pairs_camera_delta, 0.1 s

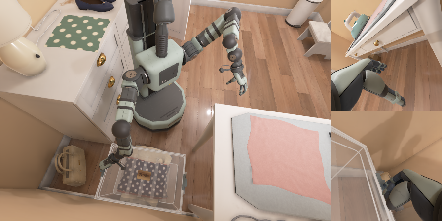R -407 391 1039, -27 53 80, -86 24 -45, 0, tips 18 37 67, 12 58 108, 5 36 63, -9 33 56. L 404 -130 908, -3 47 88, -66 -67 34, 81, tips 13 10 103, 18 -89 104, 3 -89 105, -11 -90 102. Camera 1419, 3 -46 -89

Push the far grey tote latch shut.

R: position x=+10 y=+9 z=+13 rotation rx=+0.7 ry=+2.2 rz=-2.1 thumb thumb_x=+1 thumb_y=+0 thumb_z=+0 index index_x=+5 index_y=-33 index_z=-10 middle middle_x=+0 middle_y=+0 middle_z=+0 ring ring_x=+0 ring_y=+0 ring_z=+0 | L: position x=-1 y=+2 z=-2 rotation rx=+0.2 ry=+0.1 rz=+0.1
